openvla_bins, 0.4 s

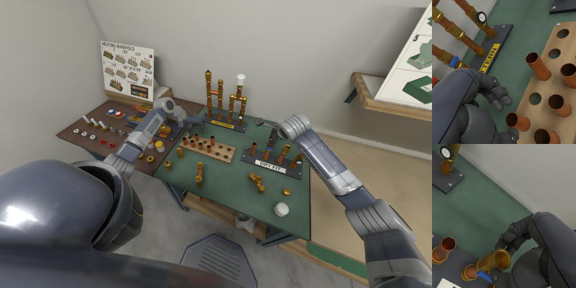R 258 -8 658, 0 62 78, 37 -73 58, 21, tips 15 29 124, 24 67 125, 6 65 125, -10 43 56, -22 41 51. L -107 -61 783, 0 63 77, -86 40 -32, 31, tips 15 -24 124, 24 -70 125, 7 -70 125, -10 -40 66, -22 -39 59. Base. Head 22 51. Camera 1445, 0 -63 -78

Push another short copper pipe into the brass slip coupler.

129 131 133 132 127 127 18 128 128 128 128 128 128 128 128 128 128 128 128 128 128 128 128 132 134 128 128 128 82 128 128 128 128 128 128 128 128 128 128 128 128 128 128 128 128 128 128 128 128
